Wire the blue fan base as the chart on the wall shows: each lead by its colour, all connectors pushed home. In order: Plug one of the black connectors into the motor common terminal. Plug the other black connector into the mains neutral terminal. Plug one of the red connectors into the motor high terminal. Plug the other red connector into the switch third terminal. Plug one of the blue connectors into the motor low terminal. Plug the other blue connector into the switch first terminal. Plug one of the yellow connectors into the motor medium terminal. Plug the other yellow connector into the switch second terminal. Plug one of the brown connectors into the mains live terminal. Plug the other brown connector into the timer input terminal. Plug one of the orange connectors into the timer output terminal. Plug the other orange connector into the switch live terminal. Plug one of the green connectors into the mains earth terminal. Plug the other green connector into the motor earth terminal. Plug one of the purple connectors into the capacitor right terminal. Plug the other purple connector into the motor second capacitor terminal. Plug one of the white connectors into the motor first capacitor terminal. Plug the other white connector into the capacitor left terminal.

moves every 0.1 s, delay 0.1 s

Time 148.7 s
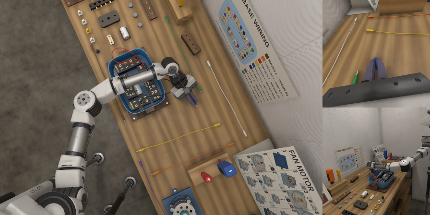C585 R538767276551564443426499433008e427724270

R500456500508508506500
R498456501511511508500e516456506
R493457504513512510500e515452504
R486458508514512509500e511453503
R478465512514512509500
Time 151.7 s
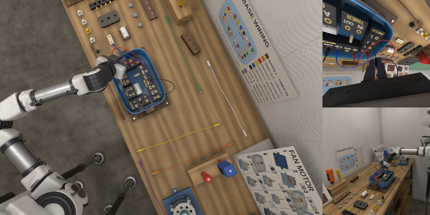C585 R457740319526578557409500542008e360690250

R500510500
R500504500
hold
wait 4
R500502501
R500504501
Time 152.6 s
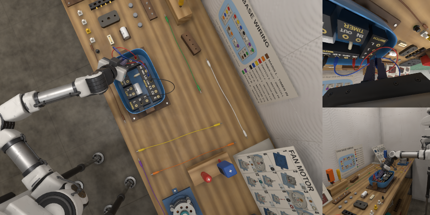C585 R457745319526578557409499542008e360693250

R500507501
R499508500
R499506500
R500504499
R502502495
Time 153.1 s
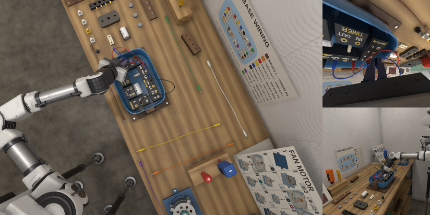C585 R457748319526578557409499542008e360695250

R503501491
R503500486
R504500483e497499498
R505500481e497498498
R505500481e499499499
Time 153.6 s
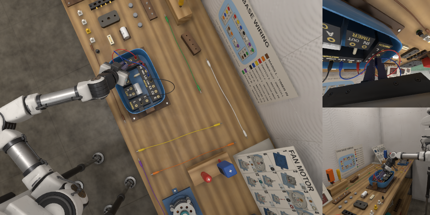C585 R458749314526578557409499542008e359696250

R504500484e498501499
R503500489e500500500
R501500495e501499500
R500500499e500499500
R499496505e500496500
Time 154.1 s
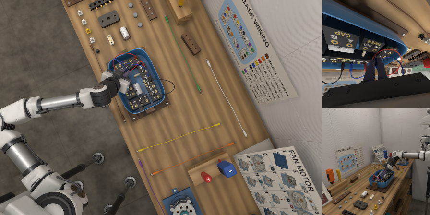C585 R460749307526578557409499542008e359696249

R497493511
R495494518
R494496523
R494498521
R495500516
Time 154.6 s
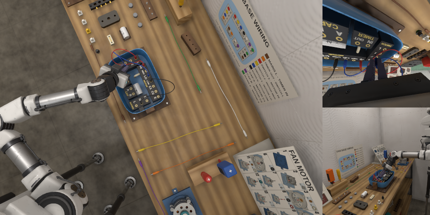C585 R458746315526578557409499542008e359694250

R498500509
hold
hold
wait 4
R500502499
R500504499
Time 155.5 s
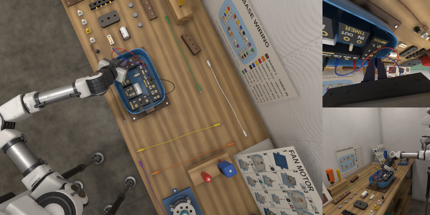C585 R457746318526578557409499542008e360695250

R500506500
R500506500
R500507500
R500508500e499502500
hold
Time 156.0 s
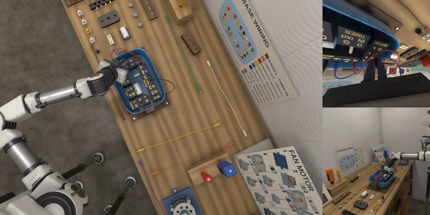C585 R457749318526578557409500542008e360696250

R500503500
hold
hold
R500508500500500500500
R500514500
R500517500
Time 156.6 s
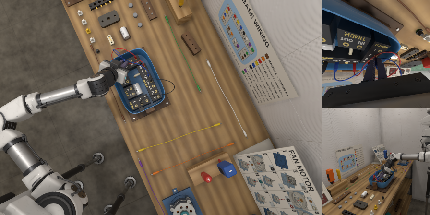C585 R457750318527577558409499542008e360697250

R500518500
R500515499
R500514499
R500507499
R500501499e501491502
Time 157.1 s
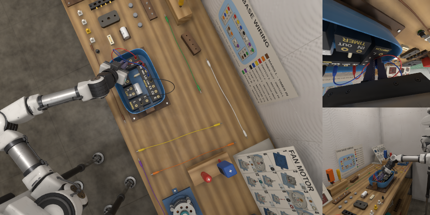C585 R457752318528575560409499542008e359700249

R500499499
hold
hold
R500500500500500500510
R500501500500500500508
hold
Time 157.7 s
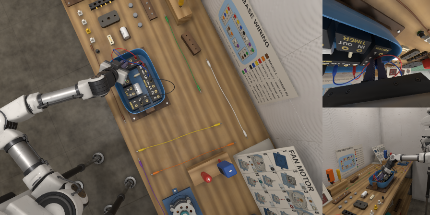C585 R457752318527577558409499542008e360698250

R499501500500500500500
hold
hold
hold
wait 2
R498494496
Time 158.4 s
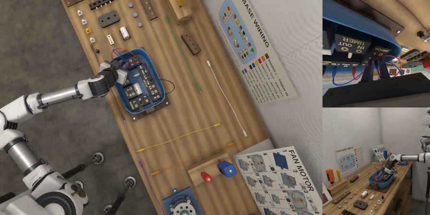C585 R457752318527577558409499542016e359698250

R497487491
R495475485
R496465480e491476490
R498456479496502502500
R501453479491505504506
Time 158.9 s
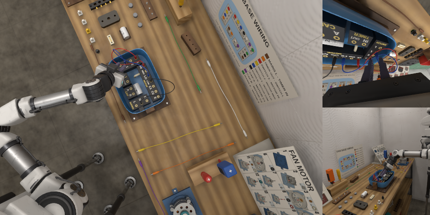C585 R455739310526578557410499543016e356689246

R504451481487508507500
R505451481485509508500
R506451481484510509500e519463507
R506451479484510509500e522465508
R507452476484510510500e525467509
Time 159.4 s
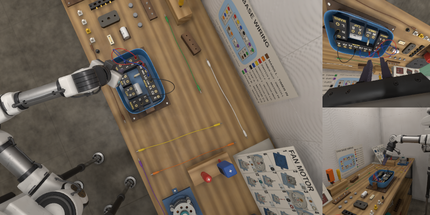C585 R457718302522591535416499555022e361674247

R508457472485510511500e527480514
R510466466485510511500e528490517
R511477459486510512500
R512493454486509513500
R513508452487509513500
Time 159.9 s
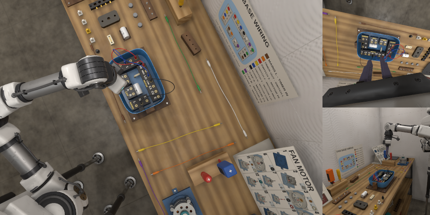C585 R462700283505600506428499569022e376662254

R513523455487509513500
R512530459488510513500e528500515
R511535461488510514500e530503516
R510537462488510515500e532505517
R510539464489509515500
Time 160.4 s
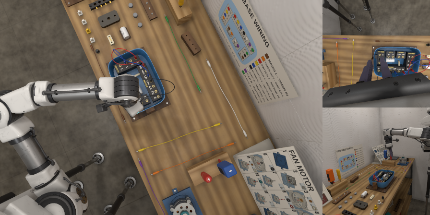C585 R467712264483598488439499579022e387662260

R510539465490509515500e540506516
R510539464490509515500e544507514
R509539464491510515500e547512514
R510539465491510516500e551520514
R510539465492509516500
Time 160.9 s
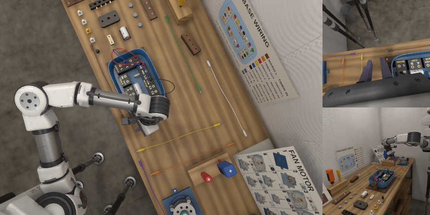C585 R472734244452584476454499589022e413669270

R510539464492509516500e557526508
R509539464493509516500e558523503
R508540465495508514500e558516497
R507540466496506511500e553513493
R505537472e538516494
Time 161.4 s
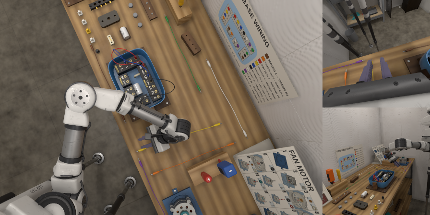C585 R476751229430567476467499594022e437678271

R502533478499501501500e520519498
R498526487e508516500
R497518494
R498509499
R499503500500500500500
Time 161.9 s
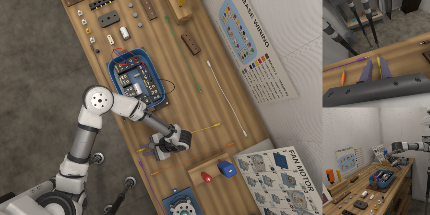C585 R477765221428565476468500595022e448685270

hold
hold
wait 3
R497504501
R494507502
R494509502500500501500
